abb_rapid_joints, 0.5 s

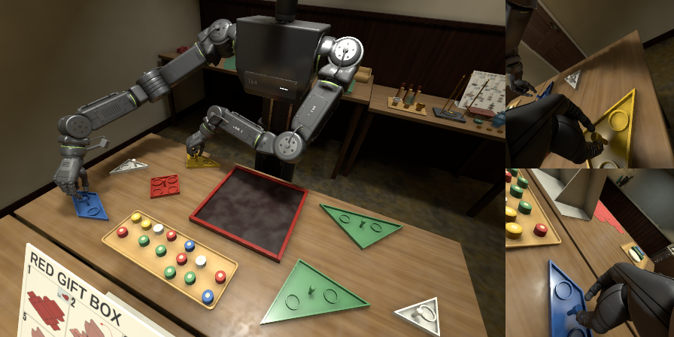R joints 44 42 -35 54 71 -52 -32, 627 -391 62, 0 0 -100, 92 38 0, 8, tips 12 25 104, 13 54 105, 5 36 63, -8 34 56, -18 33 50. L joints 38 -7 -94 96 10 -73 51, 266 -235 42, 0 -1 -100, -61 80 -1, 6, tips 13 -26 104, 13 -54 105, 5 -36 63, -9 -33 55, -18 -32 50. Torso joints 780. Base. Camera 860 266 594, -72 -30 -63, -43 90 7
T_ROB_R: MoveAbsJ [43.6,41.8,-35.1,54.1,71.2,-52.2,-32.2], vmax, fine, tool0;
T_ROB_R: g_MoveTo 7.9;
T_ROB_R: Set_thumb [12.4,24.8,104.1];
T_ROB_R: Set_index [12.9,54.0,105.3];
T_ROB_R: Set_middle [5.2,36.5,62.8];
T_ROB_R: Set_ring [-8.3,33.5,55.8];
T_ROB_R: Set_little [-17.8,32.5,50.4];
T_ROB_L: MoveAbsJ [37.8,-7.3,-93.7,95.7,10.3,-73.0,50.7], vmax, fine, tool0;
T_ROB_L: g_MoveTo 6.5;
T_ROB_L: Set_thumb [13.1,-25.9,104.2];
T_ROB_L: Set_index [13.2,-53.7,104.9];
T_ROB_L: Set_middle [5.3,-36.3,62.9];
T_ROB_L: Set_ring [-8.5,-33.2,55.4];
T_ROB_L: Set_little [-17.8,-32.4,50.1];
Set_torso [779.9];
Set_base [0.0,0.0,0.0];

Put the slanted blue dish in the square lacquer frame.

T_ROB_R: MoveAbsJ [43.6,41.8,-35.1,54.0,71.2,-52.2,-32.2], vmax, fine, tool0;
T_ROB_R: g_MoveTo 7.8;
T_ROB_R: Set_thumb [12.3,24.6,104.2];
T_ROB_R: Set_index [12.7,54.2,105.3];
T_ROB_R: Set_middle [5.1,35.9,62.4];
T_ROB_R: Set_ring [-8.3,33.5,56.0];
T_ROB_R: Set_little [-17.6,32.5,50.7];
T_ROB_L: MoveAbsJ [36.9,-7.2,-93.7,95.0,9.6,-72.2,50.2], vmax, fine, tool0;
T_ROB_L: g_MoveTo 0.0;
T_ROB_L: Set_thumb [13.9,-36.8,102.0];
T_ROB_L: Set_index [14.1,-43.9,102.8];
T_ROB_L: Set_middle [5.3,-36.3,60.3];
T_ROB_L: Set_ring [-8.5,-33.7,52.9];
T_ROB_L: Set_little [-17.3,-32.9,48.1];
